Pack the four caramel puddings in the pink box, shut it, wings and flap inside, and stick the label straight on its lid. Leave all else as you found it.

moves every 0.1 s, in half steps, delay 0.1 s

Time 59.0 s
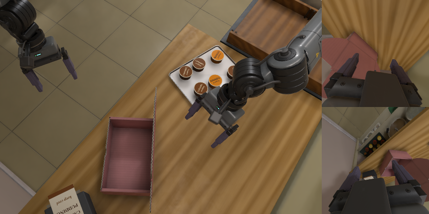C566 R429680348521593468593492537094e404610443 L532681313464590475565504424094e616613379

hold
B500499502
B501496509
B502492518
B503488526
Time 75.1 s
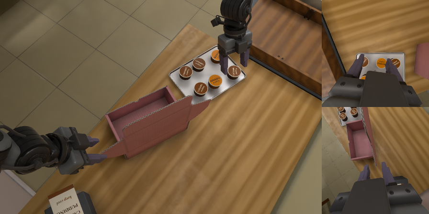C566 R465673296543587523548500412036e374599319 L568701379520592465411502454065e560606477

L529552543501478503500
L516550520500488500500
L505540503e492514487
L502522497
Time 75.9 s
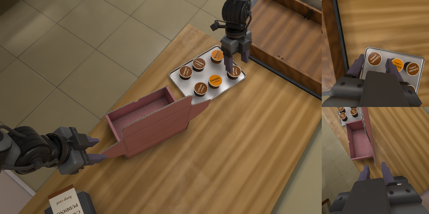C566 R464673296543587523548500412036e374599319 L574713387523592468419500442065e557609476

R508512503 L503512499
R512526508 L507524497
R517536511 L505534496
R520540510 L505538496
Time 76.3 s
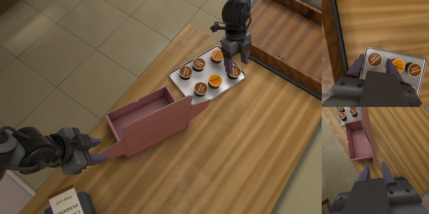C566 R466676297543587523548500412036e376601319 L574716386523592468419500442065e556610475

R518538509 L503536495
R515530510 L502530497
R508518505 L501516498
hold
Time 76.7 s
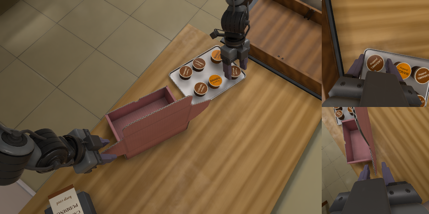C566 R470684299543587523548500412036e380604320 L575724385523592468419500442065e553614470

L500500500
L500500500500500500497
hold
L500500500
hold
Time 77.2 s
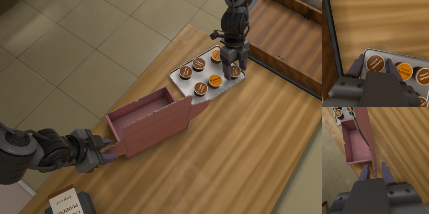C566 R470684299543587523548500412036e381604321 L575724385523592468419500442065e553614470

hold
L500500500500500500497
hold
L500500500500500500497
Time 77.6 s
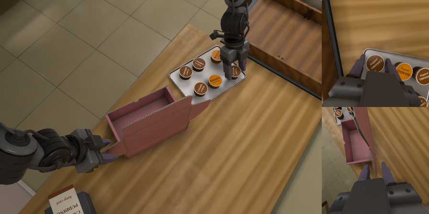C566 R470684299543587523548500412036e381604321 L575724385523592468419500442059e553614470

hold
L500500500500500500497
hold
L500500500500500500497
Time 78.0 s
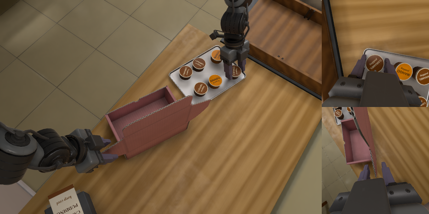C566 R470684299543587523548500412036e381604321 L575724385523592468419500442053e553614470

hold
L500500500500500500497
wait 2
R500500500502500501497 L500498500
L499484502
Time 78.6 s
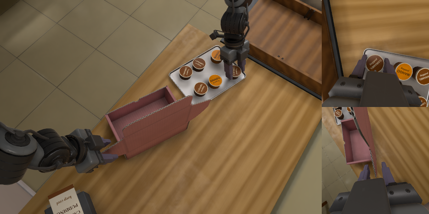C566 R470684299543587523548500412036e381604321 L575724385523592468419500442050e553614470

L496466502
L485448497
L467438488501502503500
R500500500500500500497 L442446472501506503500
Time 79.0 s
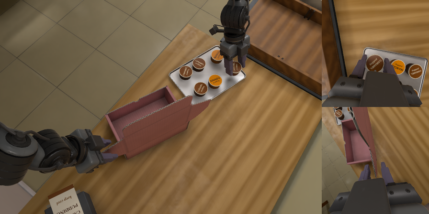C566 R470684299543587524548501412033e381604320 L571714385522592468418500442050e555610475

R500500500 L422460459503510502500e498510489
R498500499500500500497 L410470451503510502500e489520476
L412470448503510502500e482526472
R500500500498500499497 L413474446503510502500
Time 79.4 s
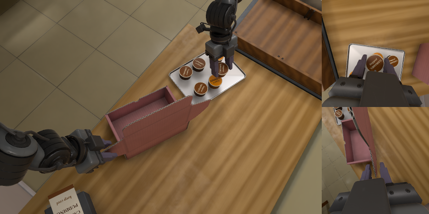C566 R470684299543587524548501412027e381604320 L553706375519593469414500449050e553614471

L417476441502510501500
R500500500500500500497 L417480437499510502500
R500500500 L421482434499508502500
R500500500500500500497 L422484433500510500500
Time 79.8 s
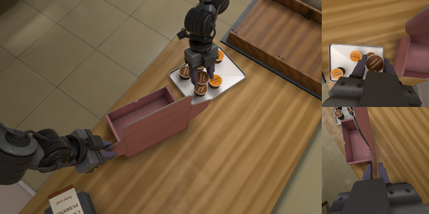C566 R470685299543587524548500412021e381604320 L535701361516593468411499455050e547621462

L421488430498510499500
R500500500500500500497 L422488428498510499500e478520431
L421490430498510499500
R500498500500500500497 L422494433497510501500
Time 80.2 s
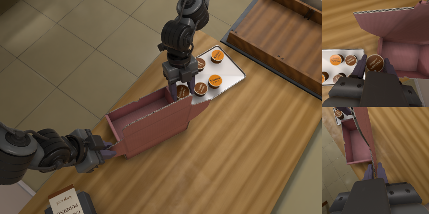C566 R470685299543587523548500412015e381604320 L520699348514593466408500461050e542626451

L417500437497512501500
R500500500500500500497 L418506440498512499500
L418510440498512499500
R500500500500500500497 L415516443498512499500
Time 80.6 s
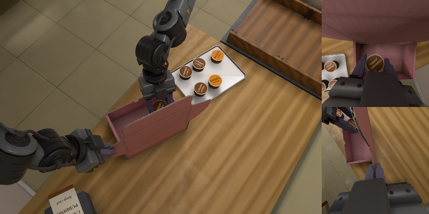C566 R470684299543587523548500412009e381604320 L502700334512592463405500469050e535628435

L418522447498512499500e460496426
R500500500500500500497 L436538451497510501500
L462554456497508501500
L486568470
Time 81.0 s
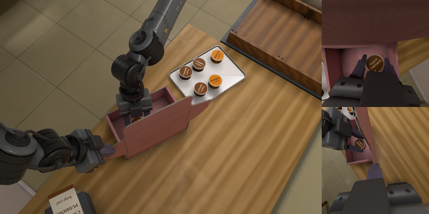C566 R470684299543587523548500412002e381604320 L486709321509592461403500478050e524627416

R500500500500500500508 L502568478
L508556488
L505542492
L503532495
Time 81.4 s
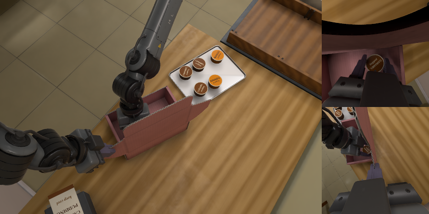C566 R470684299543587523548500412002e381604320 L486720318509592461402500478050e518626411

L504526498
L502516501
hold
hold
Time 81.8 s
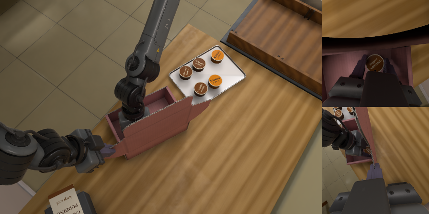C566 R470684299543587523548500412002e381604320 L487725317508592461402500478050e515626408

hold
hold
L500500500500500500515
hold
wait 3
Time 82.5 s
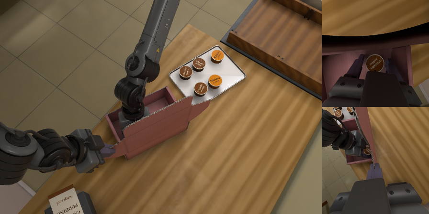C566 R470684299543587523548500412002e381604320 L487725317508592461402500478065e515626408

hold
L499490502
L498476503
L497458508
L495436511e538506527
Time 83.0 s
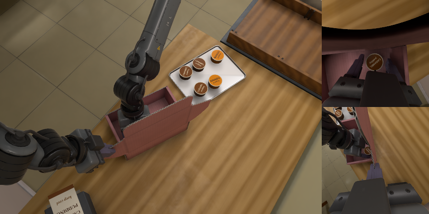C566 R470684299543587523548500412002e381604320 L486719318508592461402500478065e518627411

L505430525501502498500e549506539
L524438547501506498500e560506558
L540454567501510498500
L551466576500514496500
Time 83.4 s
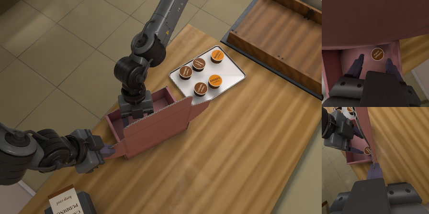C566 R470684299543587523548500412002e381604320 L489707325508592461402500481065e527628419

L555476581500516496500
L554484585501516498500
L553490587501516498500
L551496588501518498500e565468573
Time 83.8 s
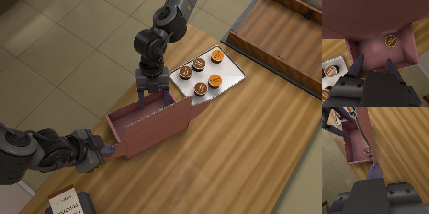C566 R470684299543587523548500412002e381604320 L501702343505592460400503493065e541626436

L548504588503520499500e564462567
L545510589503520499500
L544514590502522501500
L545516589502522501500
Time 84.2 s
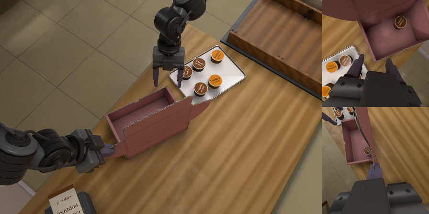C566 R470684299543587523548500412002e381604320 L512703365499592461401503510065e558615455

R500500500 L550514585502518501500
L556508579502512504500
L557514566502508504500
L549528546501504503500
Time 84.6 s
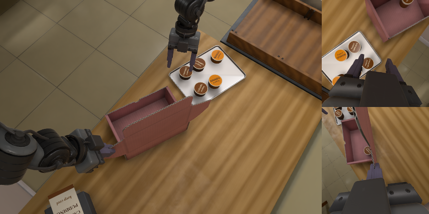C566 R470684299543587523548500412002e381604320 L523705381494593463402501520065e565607465

L530538527
L512538510
L501528498499500502500
hold
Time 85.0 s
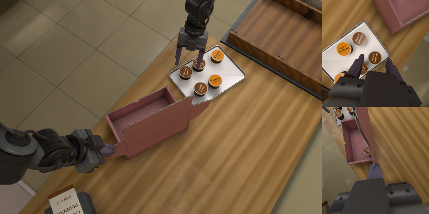C566 R470684299543587523548500412002e381604320 L528713386492592463402500521065e565605467

hold
L501500498
hold
L501506498
L499518497
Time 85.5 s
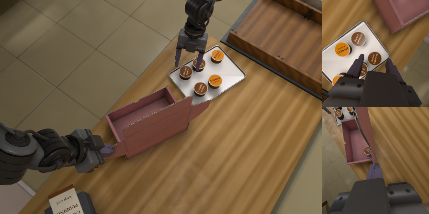C566 R470684299543587523548500412002e381604320 L528714385492592462402500521065e565605467

L499530494e492514483
L500538493
L500538493
L498534499
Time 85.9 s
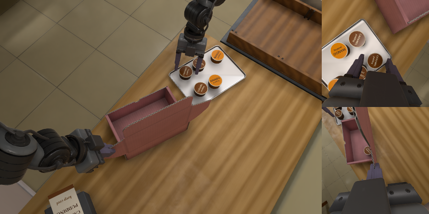C566 R470684299543587523548500412002e381604320 L528721384492592462402500521065e562609464

L498522499
L501510498
hold
L502500501
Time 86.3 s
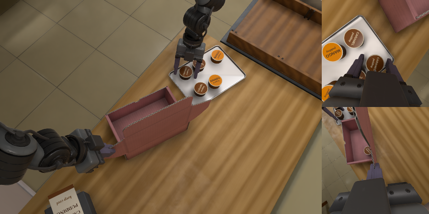C566 R470684299543587523548500412002e381604320 L528725384492592462402500521065e561611463

L500498500501500498497
hold
L500500500
hold
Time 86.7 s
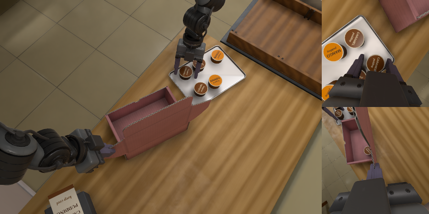C566 R470684299543587523548500412002e381604320 L528724384492593463402500521065e561611463

L500500500499500502497
hold
L500500500500500500497
hold
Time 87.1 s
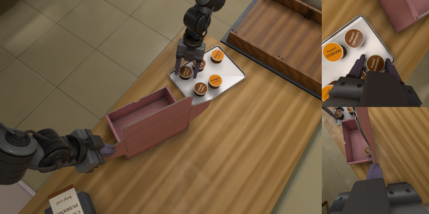C566 R470684299543587523548500412002e381604320 L528724384492592462402500521056e561611463

L500500500500500500497
hold
L500500500500500500497
hold
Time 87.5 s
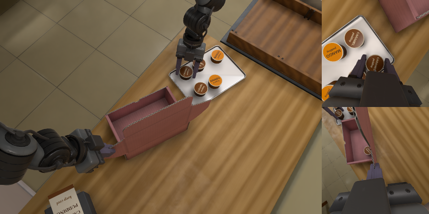C566 R470684299543587523548500412002e381604320 L528724384492592462402500521050e561611463

L500500500500500500497
hold
L501492503
L501476503
L499456497500498500500
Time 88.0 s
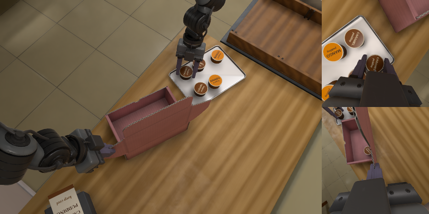C566 R470684299543587523548500412002e381604320 L528724384492592462402500521050e561610463

L494438484499496502500
L489434462496490502500
L481442433493484503500
L474448414493480503500
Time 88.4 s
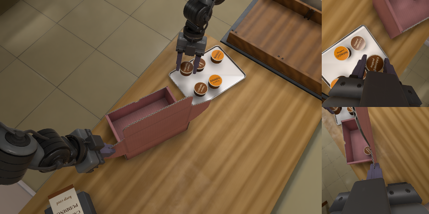C566 R470684299543587523548500412002e381604320 L527710378493591460401499515050e564608464

L472450408493478503500
L468456410495474504500e475534450
L462466411499472502500
L455476411501470498500
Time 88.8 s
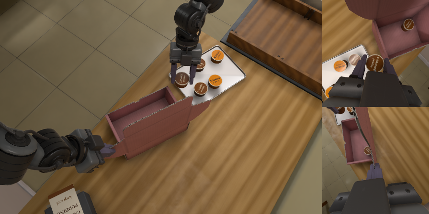C566 R470684299543587523548500412002e381604320 L521701361497590456400497500050e560613457

L448488414504468498500
L447506420506470499500
L446522425506476499500
L455540433507484500500
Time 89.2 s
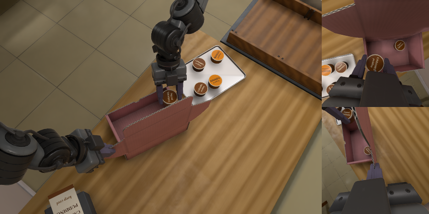C566 R470684299543587523548500412002e381604320 L509700340509591460403499475050e542625436

L469556444506490499500
L488568459503494499500
L503572473e474498452
L510564485e482498465
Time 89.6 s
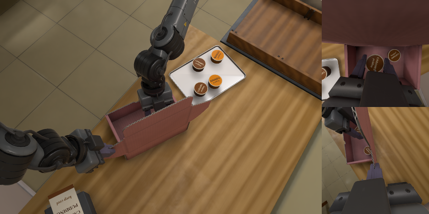C566 R470684299543587523548500412002e381604320 L503710329512592464405500468050e534627425

L509546489e485500476
L503536495e485500483
L502530497e487500487
L501520498
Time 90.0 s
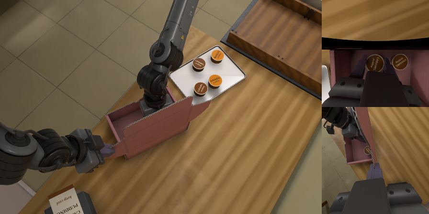C566 R470684299543587523548500412002e381604320 L505723327512592464405500468050e529627418

L500508500
hold
hold
L499500502500500500515
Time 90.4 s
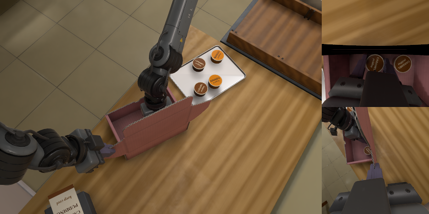C566 R470684299543587523548500412002e381604320 L505725326512592464405500468050e529627418

hold
hold
hold
hold
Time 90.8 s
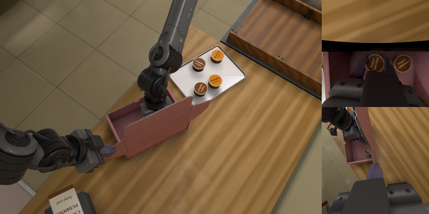C566 R470684299543587523548500412002e381604320 L505725327512592464405500468064e529627418

hold
L499490502
L498474503
L498452511
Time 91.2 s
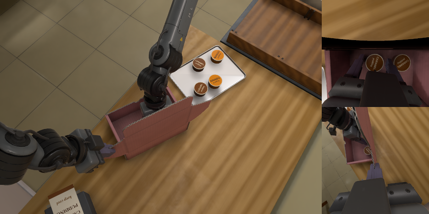C566 R470684299543587523548500412002e381604320 L505723327512592464405500468065e529627418

L497426515
L504418531
L516424556499498497500
L528436578499496494500e558486576
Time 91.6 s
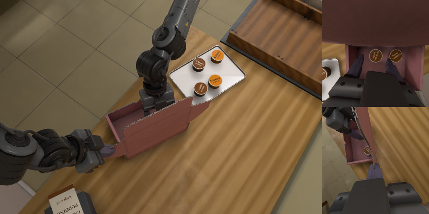C566 R470684299543587523548500412002e381604320 L505707332512592463405500468065e535627427

L537448590e563478579
L543466595499498497500e558472583
L551486598501496498500e553468584
L553502599503494499500
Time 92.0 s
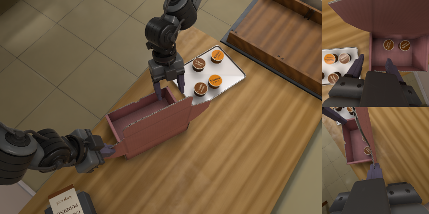C566 R470684299543587523548500412002e381604320 L515697355516592463406502465065e551621449

L557512596503494499500
L556518594502494501500
L557520592502494501500
L557520592501492503500
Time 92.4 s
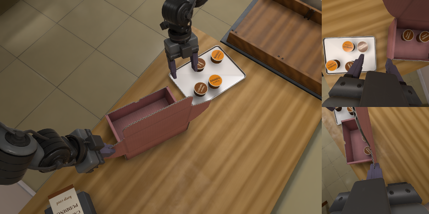C566 R470684299543587523548500412002e381604320 L527701375517592466408502461065e560611465

L558520590501492503500
L555526581499494502500e528450542
L546538565499494502500e517466525
L531546541499496502500
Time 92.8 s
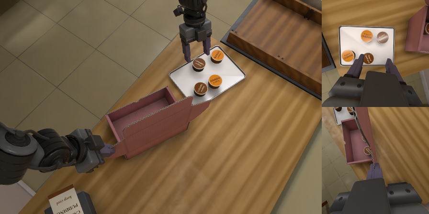C566 R470684299543587523548500412002e381604320 L538705391517592466410501457065e565602473

L515546514
L504532500
L501514498
hold
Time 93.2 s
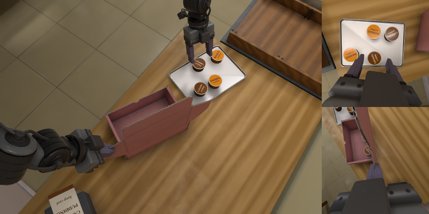C566 R470684299543587523548500412002e381604320 L541713395517592466410500456065e564603474

hold
hold
L501512498
L502526497
L503534495
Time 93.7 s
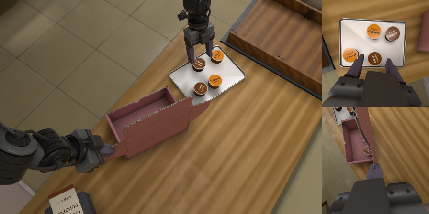C566 R470684299543587523548500412002e381604320 L541716394517592466410500456065e563605473

L503538495
L502536497
L500528496
L501516498
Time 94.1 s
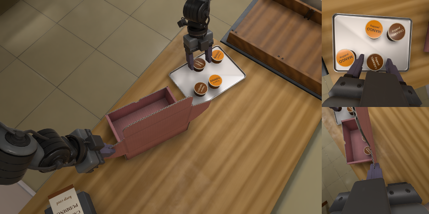C566 R470684299543587523548500412002e381604320 L542723394517592466410500456065e560608471

hold
hold
L500498500500500500497
hold
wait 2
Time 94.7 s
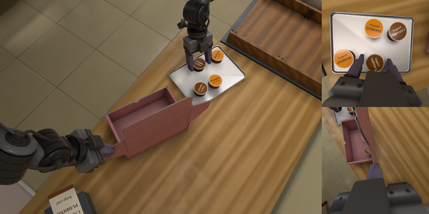C566 R470684299543587523548500412002e381604320 L542724393517592466410500456065e559609470

hold
L500500500500500500497
hold
L500500500500500500497
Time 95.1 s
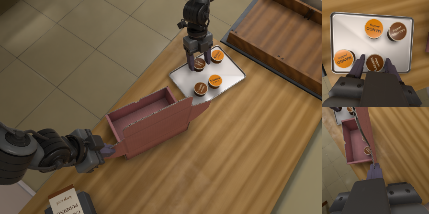C566 R470684299543587523548500412002e381604320 L542724393517592466410500456059e559609470

hold
L500500500500500500497
hold
L500500500500500500497
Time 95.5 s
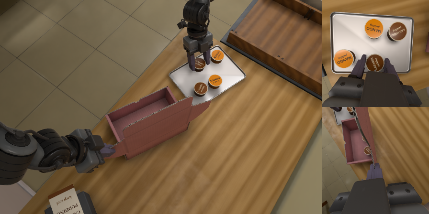C566 R470684299543587523548500412002e381604320 L542724393517592466410500456053e559609470

hold
L500500500500500500497
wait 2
L500498500
L499482502
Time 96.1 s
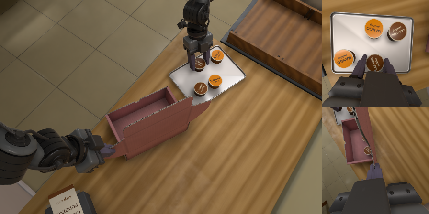C566 R470684299543587523548500412002e381604320 L542724393517592466410500456050e559609470

L497462501
L487444487
L474436471e516486498
L455440445497500501500e504506483
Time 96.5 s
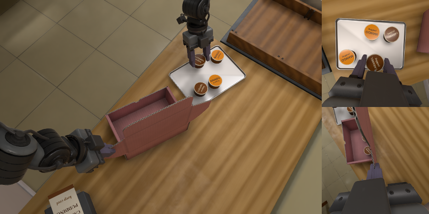C566 R470684299543587523548500412002e381604320 L540715392517592466410500456050e562606472

L445450426e487526468
L435458417497502501500
L433460416498504499500
L431466419498506499500
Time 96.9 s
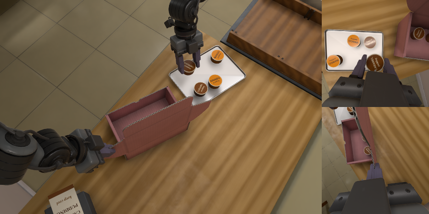C566 R470684299543587523548500412002e381604320 L525703374516592464410499457050e558613464

L428470420500508500500
L424476422502510501500
L422482421502512501500e455540430
L422490421502512501500
